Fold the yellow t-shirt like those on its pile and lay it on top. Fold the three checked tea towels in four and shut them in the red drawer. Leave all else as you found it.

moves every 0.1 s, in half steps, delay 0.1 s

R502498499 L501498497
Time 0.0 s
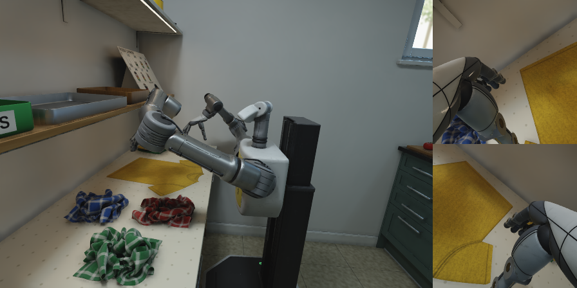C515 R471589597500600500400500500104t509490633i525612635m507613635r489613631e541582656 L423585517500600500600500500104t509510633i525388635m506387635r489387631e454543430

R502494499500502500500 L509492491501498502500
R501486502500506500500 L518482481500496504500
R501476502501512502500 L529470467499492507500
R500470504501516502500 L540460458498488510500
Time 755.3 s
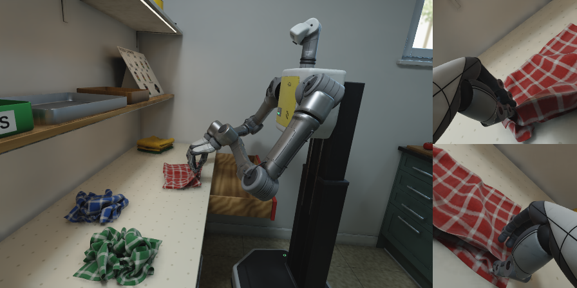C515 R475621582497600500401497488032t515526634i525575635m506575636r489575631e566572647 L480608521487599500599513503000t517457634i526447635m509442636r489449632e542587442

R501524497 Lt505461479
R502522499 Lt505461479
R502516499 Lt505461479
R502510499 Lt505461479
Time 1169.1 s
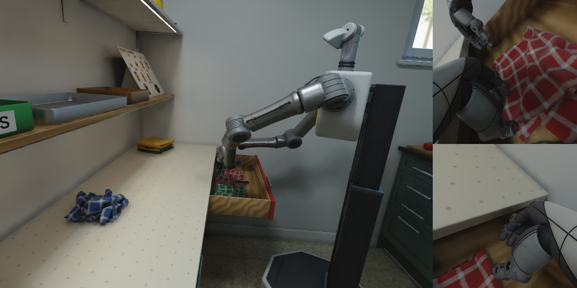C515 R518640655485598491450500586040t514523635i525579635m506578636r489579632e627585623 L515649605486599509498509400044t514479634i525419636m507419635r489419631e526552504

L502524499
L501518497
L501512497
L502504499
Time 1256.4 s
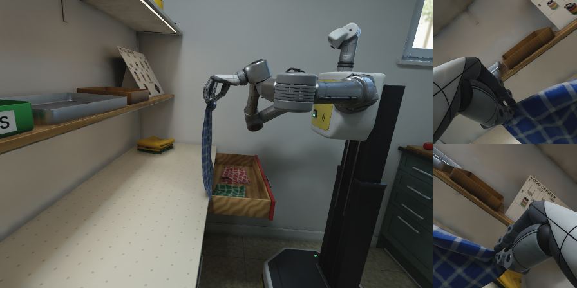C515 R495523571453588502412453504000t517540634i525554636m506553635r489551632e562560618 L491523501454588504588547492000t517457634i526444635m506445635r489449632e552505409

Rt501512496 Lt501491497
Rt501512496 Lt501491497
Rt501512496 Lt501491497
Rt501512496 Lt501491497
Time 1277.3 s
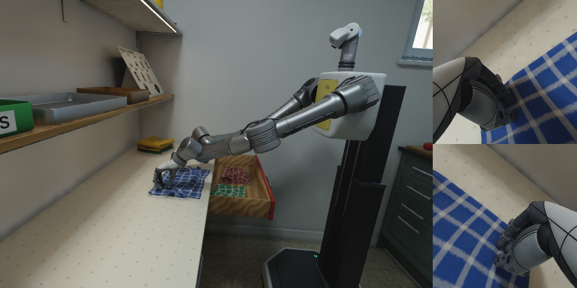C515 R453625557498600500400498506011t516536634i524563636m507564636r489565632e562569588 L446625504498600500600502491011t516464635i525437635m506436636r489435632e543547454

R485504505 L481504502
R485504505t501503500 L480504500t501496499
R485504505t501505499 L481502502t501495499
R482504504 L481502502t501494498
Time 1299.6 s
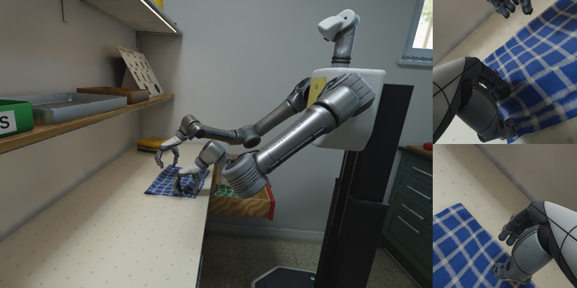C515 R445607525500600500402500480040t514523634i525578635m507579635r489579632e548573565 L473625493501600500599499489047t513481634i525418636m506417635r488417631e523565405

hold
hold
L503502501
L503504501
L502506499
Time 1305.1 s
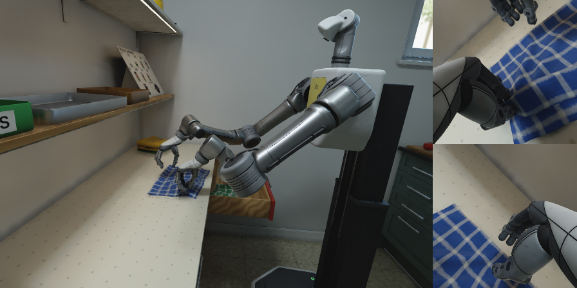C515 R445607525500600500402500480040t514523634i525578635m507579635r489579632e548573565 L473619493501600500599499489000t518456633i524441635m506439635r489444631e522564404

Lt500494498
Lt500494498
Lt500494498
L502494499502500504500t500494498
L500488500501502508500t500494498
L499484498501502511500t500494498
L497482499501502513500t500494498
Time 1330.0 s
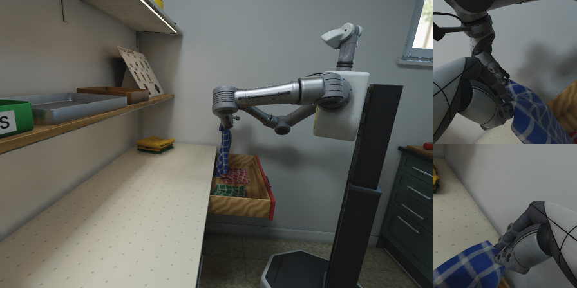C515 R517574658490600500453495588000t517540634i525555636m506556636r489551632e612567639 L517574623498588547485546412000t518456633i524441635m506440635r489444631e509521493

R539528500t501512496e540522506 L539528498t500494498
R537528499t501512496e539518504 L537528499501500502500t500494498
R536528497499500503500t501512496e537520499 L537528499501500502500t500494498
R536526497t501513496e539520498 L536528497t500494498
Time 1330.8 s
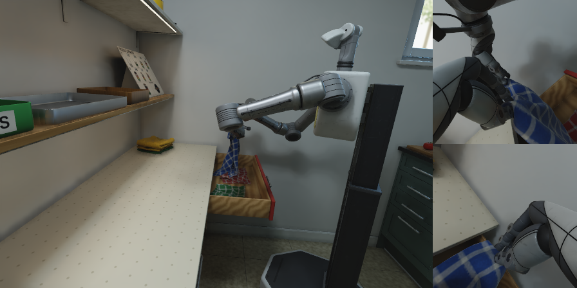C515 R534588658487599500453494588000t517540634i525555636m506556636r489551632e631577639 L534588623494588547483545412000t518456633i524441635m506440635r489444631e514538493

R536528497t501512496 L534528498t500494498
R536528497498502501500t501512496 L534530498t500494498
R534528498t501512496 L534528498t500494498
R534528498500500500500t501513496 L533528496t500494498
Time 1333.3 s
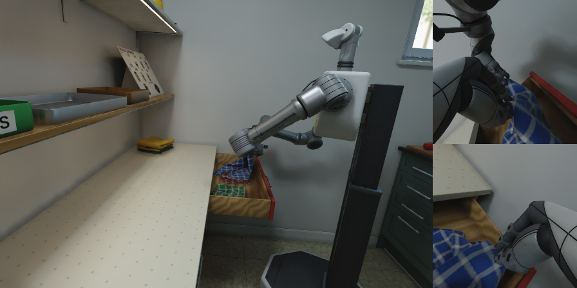C515 R560612658486599500454494589000t517540634i525555636m506556636r489551632e665587633 L560612623494588546482545412000t518456633i524441635m506440635r489444631e531566496

R501498497t501512496 Lt500494498
Rt501512496 Lt500494498
Rt501513496 Lt500494498
Rt501513496 Lt500494498
R497492497t501512496 L497492497t500494498
R490482498501498502500t501512496 L490484498500498500500t500494498
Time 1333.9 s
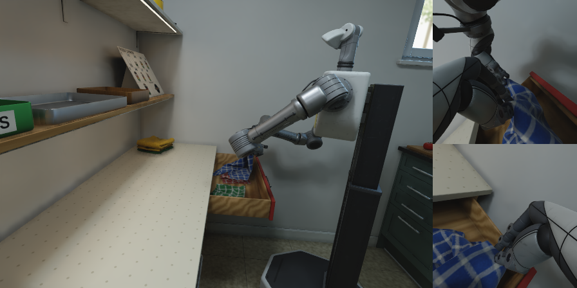C515 R560612658486599500454494589000t517540634i525555636m506556636r489551632e664587633 L560612623494588546482545412000t518456633i524441635m506440635r489444631e531566496

R484472499501496502500t501512496 L484474499499496503500t500494498
R478464499503494501500t501513496 L477464497497496503500t500494498e469456510
R473456499503494501500t501513496 L471456498496496502500t500494498
R471452498501494502500t501512496 L469452499496496502500t500494498
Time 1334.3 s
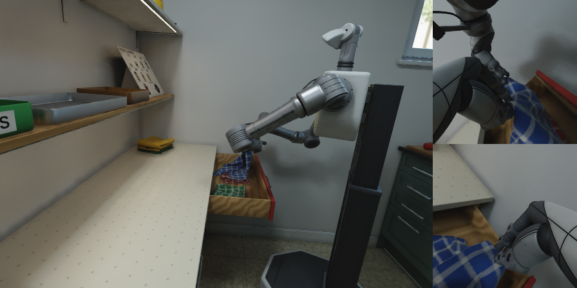C515 R556606658486599500451493587000t517540634i525555636m506556636r489551632e661586635 L555606623491589545484543411000t518456633i524441635m506440635r489444631e527561496

R468450497502492504500t501512496 L468450497495494502500t500494498
R470448496502492504500t501512496e466482522 L470448496494494505500t500494498
R470448496502492504500t501513496e466480522 L471448498494492505500t500494498
R471450498502492505500t501513496e466482518 L469450499494490505500t500494498
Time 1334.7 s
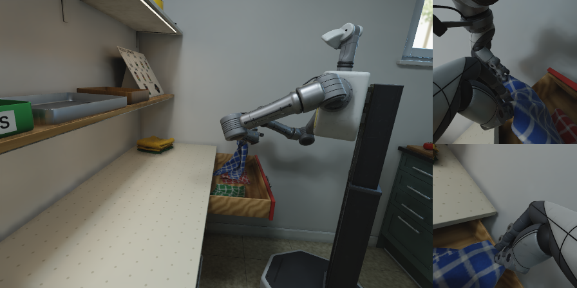C515 R549596658483599500447491584000t517540634i525555636m506556636r489551632e654583639 L548596623487590541487539409000t518456633i524441635m506440635r489444631e520549498

R469450499502492505500t501512496e465484516 L471450500494492505500t500494498
R468448497501492506500t501512496e465482516 L471448498494492505500t500494498
R470448496501492506500t501512496 L471448498494490505500t500494498
R471448498502494505500t501513496 L471448498494490505500t500494498
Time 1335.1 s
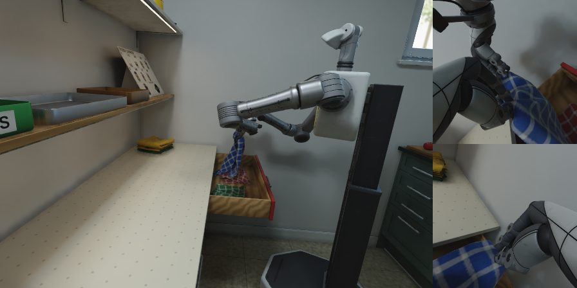C515 R541585658479598500442488580000t517540634i525555636m506556636r489551632e647579642 L541585623482592535492534406000t518456633i524441635m506440635r489444631e515536500

R472448497502494505500t501512496 L473448499494490507500t500494498
R472446497502492505500t501512496 L473448499494490507500t500494498
R474444496502490505500t501512496 L475446498494490505500t500494498e491440513
R479442497503490507500t501512496 L477442497495488504500t500494498e492440512
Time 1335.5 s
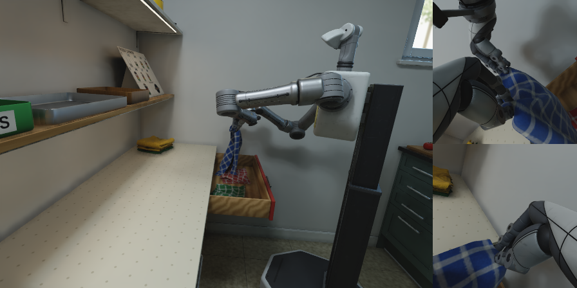C515 R535574658476597501438484577000t517540634i525555636m506556636r489551632e640575645 L534574623475592530498530405000t518456633i524441635m506440635r489444631e512524503

R480440496504490509500t501512496 L480438496496484506500t500494498e495442513
R480436494504490509500t501512496 L482436495494484507500t500494498e498442514
R481436493503490507500t501512496 L482436495494484507500t500494498e500440520
R481438493501490508500t501513496e480488509 L482438495494484507500t500494498e501440517
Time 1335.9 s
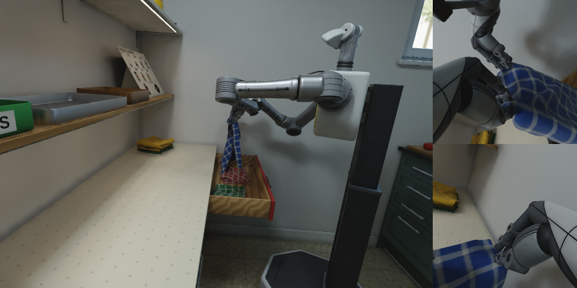C515 R530561658470595501433478571000t517540634i525555636m506556636r489551632e635570648 L529561622469592523507527404000t518456633i524441635m506440635r489444631e511511505

R480444494501490508500t501512496e475474513 L480444496494486507500t500494498
R477450493503490507500t501512496 L479450497494486507500t500494498
R474460492503492507500t501512496 L475460494495488504500t500494498
R470468492502494505500t501512496 L471468494497492503500t500494498
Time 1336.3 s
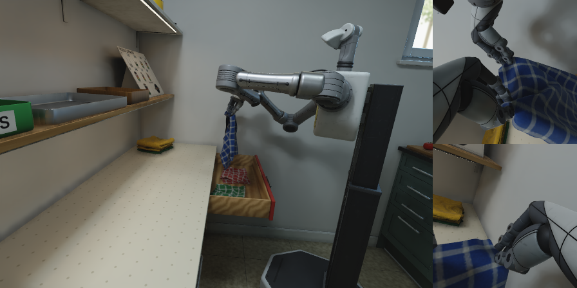C515 R525550657465594500430474566000t517540634i524555636m506556636r489551632e630565651 L525550622462591516516523404000t518457633i524441635m506440635r489444631e512500508

R474478492502498504500t501512496 L473480495498496505500t500494498
R489490494t501512496 L487490495499498503500t500494498
R499498498501500502500t501512496 Lt500494498
R504498498t501512496 Lt500494498
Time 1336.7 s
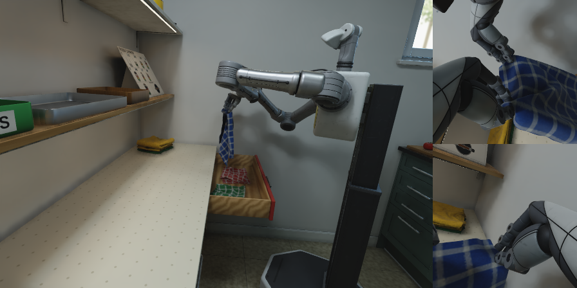C515 R520547656463593501429472565000t517540634i524555636m506556636r489551632e626562651 L520547621460591513519522404000t518457633i524441635m506440635r489444631e512496508

Rt501512496 Lt500494498
Rt501512496 Lt500494498
Rt501512496 Lt500494498
R485492496t501512496 L484494494501500502500t500494498
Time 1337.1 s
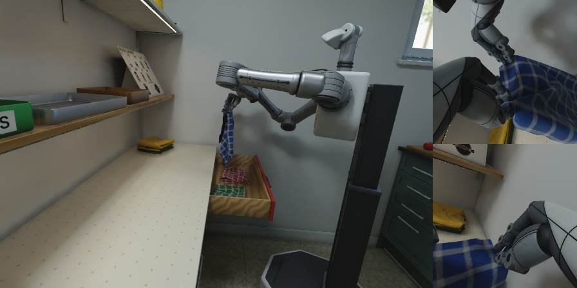C515 R520547656463593501429471565000t517540634i524555636m506556636r489551632e626563651 L520547621460591513519522404000t518457633i524441635m506440635r489444631e512496508

R464484494499500503500t501512496 L465484492t500494498
R449478490500500504500t501512496 L449480490502500504500t500494498
R442478489t501512496 L443480491502500504500t500494498e495484480
R440482490502500504500t501513496 L440482490500500504500t500494498e496484482
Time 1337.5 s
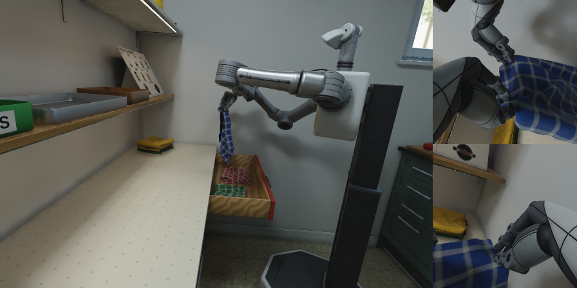C515 R512544655461592500430470565000t517540634i524555636m506556636r489551632e620560650 L512544620458590514518523404000t518457633i524441635m506440635r489444631e511495505

R441484492501500506500t501513496 L441484492500500504500t500494498
R442486493501500506500t501512496 L439488492500500504500t500494498
R441490492t501512496 L439490492502500504500t500494498
R441494492502500504500t501512496 L443494491t500494498
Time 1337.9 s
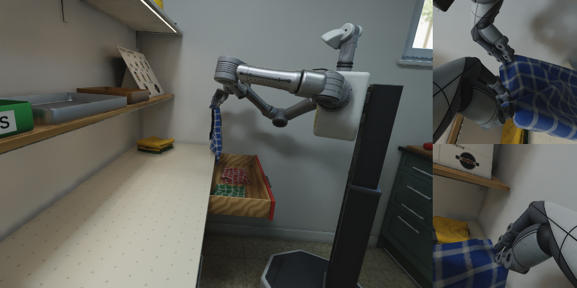C515 R498541654459591500430469564000t517540634i524555636m506556636r489551632e610556647 L498541619456589513517523404000t518457633i524441635m506440635r489444631e510492501

R443496491t501513496 L443496491501500502500t500494498
R446496492t501513496 L443498491t500494498
R446496492t501512496 L446498492t500494498e500498500
R444498493t501512496 L446498492t500494498
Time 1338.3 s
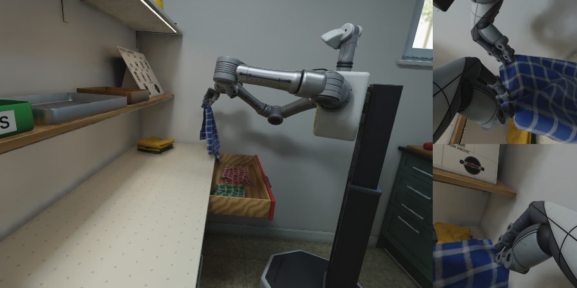C515 R486541653458591500430468564000t517540634i524555636m506556636r489551632e601552643 L485542618455588514517523404000t518457633i524441635m506440635r489444631e509492498

R446498492t501512496 L447496494t500494498
R447498494t501513496e461470478 L446500492t500494498
R445500494t501513496e461468476 L446500492t500494498
R445500494t501512496e459468473 L444500493t500494498
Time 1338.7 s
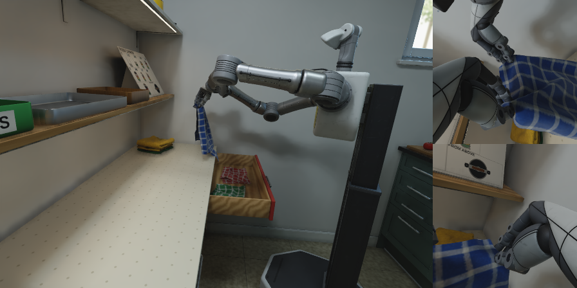C515 R473541652458591500430468564000t517540634i524555636m506556636r489551632e592546638 L473542617455588514517524404000t518457633i524441635m506440635r489444631e509491497

R446500492t501512496e457466469 L445500494t500494498
R445500494t501512496 L445500494t500494498
R445502494t501513496 L447502494t500494498
R449504495t501513496 L450504492t500494498
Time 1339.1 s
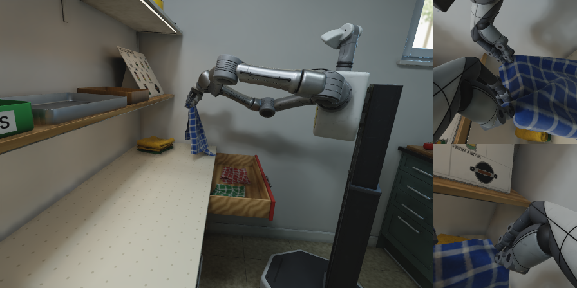C515 R460542651459591500430468564000t517540634i524555636m506556636r489551632e583539632 L460542616455588514517524404000t518457633i524441635m506440635r489444631e510491499

R455502494t501512496 L455502492t500494498
R467502495t501512496 L464502494t500494498
R479500497t501512496 L477500497t500494498
R490500498t501513496 L490498498t500494498
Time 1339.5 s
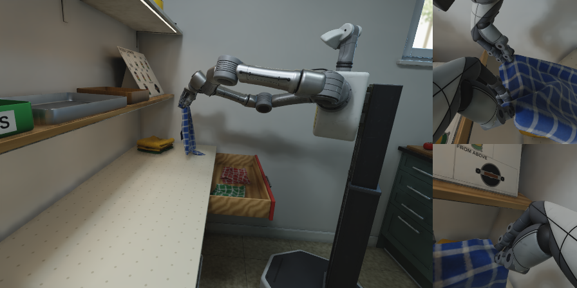C515 R450543650458591500430468564000t517540634i524555636m506556636r489551632e576531625 L450544615455588514517524404000t518457633i524441635m506440635r489444631e510492502

Rt501513496 Lt500494498
R504496498t501512496 L504498498t500494498
Rt501512496 Lt500494498
Rt501512496 Lt500494498
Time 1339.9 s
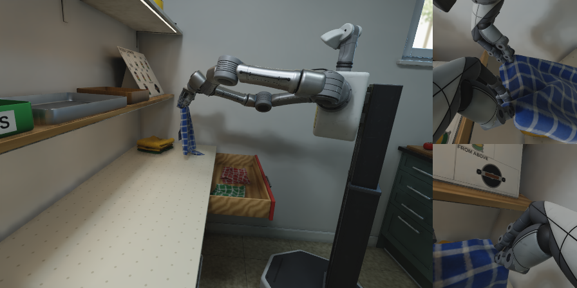C515 R449543650458591501431467564000t517540634i524555636m506556636r489551632e574530623 L449543615455588514517524404000t518457633i524441635m506440635r489444631e510492502

Rt501513496 Lt500494498
Rt501513496 Lt500494498
R508498499t501512496 L506500499t500494498
Rt501512496 Lt500494498
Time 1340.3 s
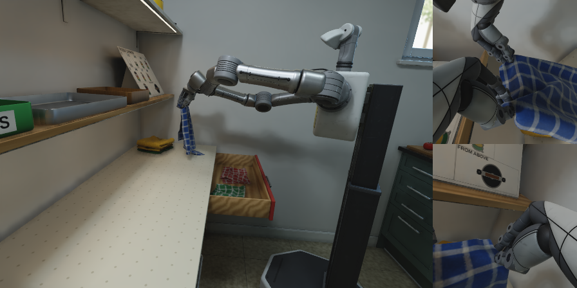C515 R449543650458591501431467564000t517540634i524555636m506556636r489551632e574530623 L449544615455588514517524404000t518457633i524441635m506440635r489444631e510492502

Rt501512496 Lt500494498
Rt501513496 Lt500494498
R504498498t501513496 Lt500494498
Rt501512496 Lt500494498
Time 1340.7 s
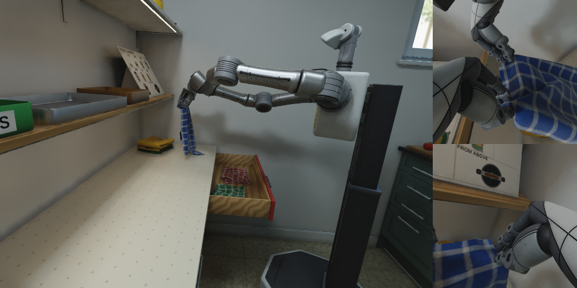C515 R450543650458591501431467564000t517540634i524555636m506556636r489551632e575530623 L449544615455588514517524404000t518457633i524441635m506440635r489444631e510492502

Rt501512496 Lt500494498
Rt501512496 Lt500494498
Rt501513496 Lt500494498
Rt501513496 Lt500494498
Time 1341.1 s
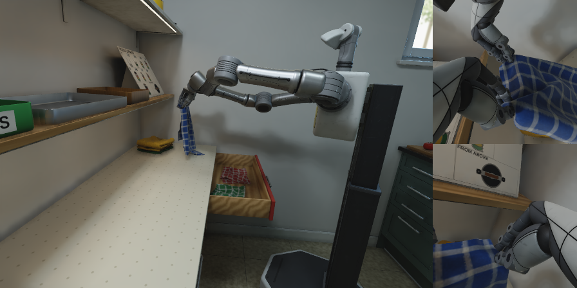C515 R450544650458591501431467564000t517540634i524555636m506556636r489551632e575530623 L449544615455588514517524404000t518457633i524441635m506440635r489444631e510492502

Rt501512496 Lt500494498
Rt501512496 Lt500494498
Rt501512496 Lt500494498
Rt501513496 Lt500494498
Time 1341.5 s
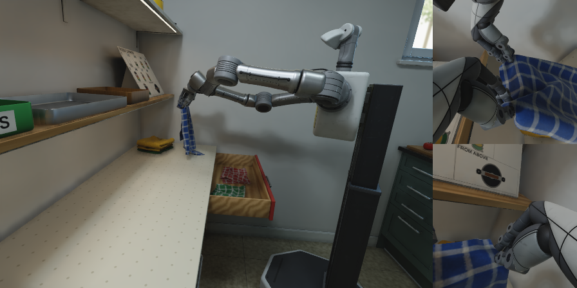C515 R450544650458591501431467564000t517540634i524555636m506556636r489551632e575530623 L449544615455588514517524404000t518457633i524441635m506440635r489444631e510492502

Rt501513496 Lt500494498
Rt501512496 Lt500494498
Rt501512496 Lt500494498
Rt501512496 Lt500494498
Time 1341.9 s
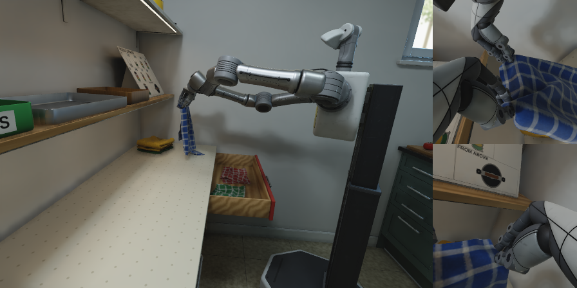C515 R450544650458591501431467564000t517540634i524555636m506556636r489551632e575530623 L449544615455588514517524404000t518457633i524441635m506440635r489444631e510492502

Rt501513496 Lt500494498
Rt501513496 Lt500494498
Rt501512496 Lt500494498
Rt501512496 Lt500494498
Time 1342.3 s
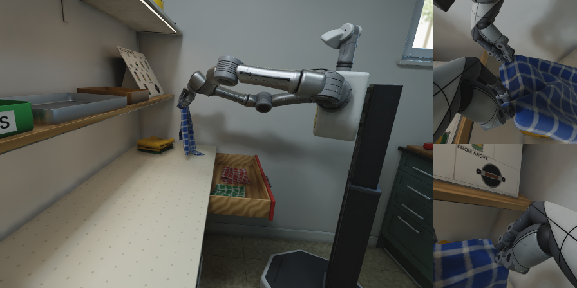C515 R450544650458591501431467564000t517540634i524555636m506556636r489551632e575530623 L449544615455588514517524404000t518457633i524441635m506440635r489444631e510492502

Rt501512496 Lt500494498
Rt501513496 Lt500494498
Rt501513496 Lt500494498
R505500498t501512496 L508502499t500494498
R511508499t501512496 L513508499t500494498
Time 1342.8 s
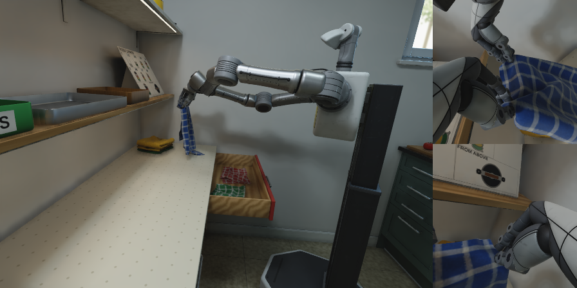C515 R450544650458591501431467564000t517540634i524555636m506556636r489551632e575530623 L449544615455588514517524404000t518457633i524441635m506440635r489444631e510492502

R515518500t501512496 L515518500t500494498
R522528501t501513496 L522526501t500494498
R527532501498500501500t501513496 L528532503t500494498e500526504
R529536502t501512496 L531534501t500494498e499528503
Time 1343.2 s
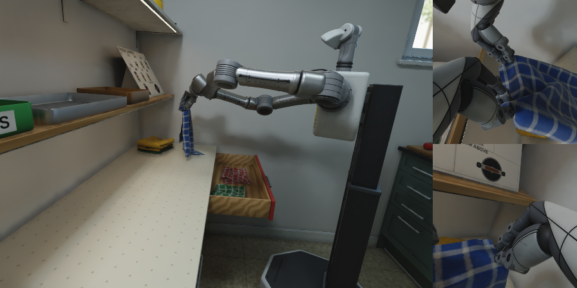C515 R453548650458591501431467564000t517540634i524555636m506556636r489551632e577535625 L453548615455588514517524404000t518457633i524441635m506440635r489444631e510495502

R534534502t501512496 L536536501t500494498e499530503
R536532501t501512496 L538534500t500494498
R537534503t501513496 L538534502t500494498
R537530503t501513496 L538530502t500494498
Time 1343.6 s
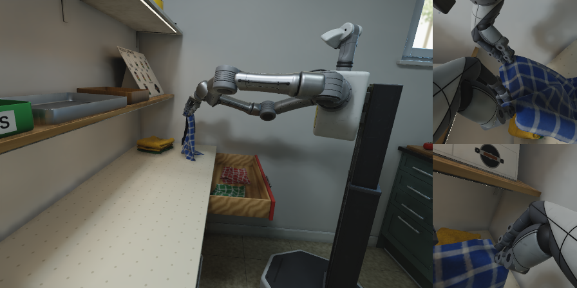C515 R460556651457590500431467565000t517540634i524555636m506556636r489551632e584544628 L460556616455588514517524404000t518457633i524441635m506440635r489444631e509501500

R540530501t501512496 L541530503t500494498
R543528502t501512496 L541530503t500494498
R544526504t501512496 L544528504t500494498
R541526503t501513496e532528516 L543528502t500494498
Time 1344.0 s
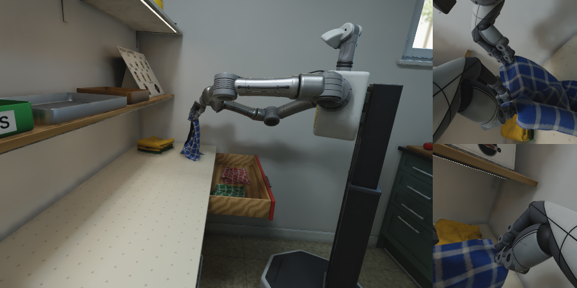C515 R468563652457590500431467565000t517540634i524555636m506556636r489551632e591552631 L468563617455588514517524404000t518457633i524441635m506440635r489444631e509508499

R543528502t501513496e533528516 L543526502t500494498
R544526504t501512496e534528513 L543526502t500494498
R543524502t501512496e533524509 L541524503t500494498
R541526503t501512496 L543526502t500494498
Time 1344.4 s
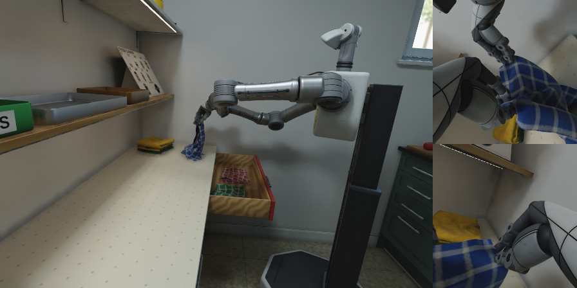C515 R477569653457590500431467565000t517540634i524555636m506556636r489551632e600560635 L477569618455588514517524404000t518457633i524441635m506440635r489444631e510514499

R541524503499500498500t501513496 L543526502499500498500t500494498
R543526502t501513496 L543526502t500494498
R543524502501500497500t501512496 L543524502499500498500t500494498
R543524502500500496500t501512496 L543524502498500496500t500494498
